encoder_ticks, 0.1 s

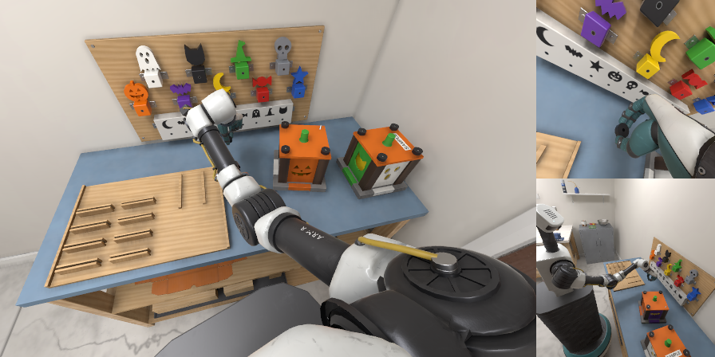R joints 50 -7 60 -25 -75 32, 679 -213 123, 1 0 -100, 88 -48 0, 20, tips 15 28 124, 23 63 125, 6 63 125, -10 43 56, -22 42 51. Torso joints 346. Base. Head -29 49. Camera 79 -40 642, 55 -31 -77, -48 -88 2
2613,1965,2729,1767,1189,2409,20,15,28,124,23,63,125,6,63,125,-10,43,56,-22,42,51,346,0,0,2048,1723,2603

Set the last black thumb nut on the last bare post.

2635,1983,2807,1797,1101,2359,5,15,42,120,22,55,123,6,57,123,-11,42,57,-21,41,51,346,0,0,2048,1722,2601
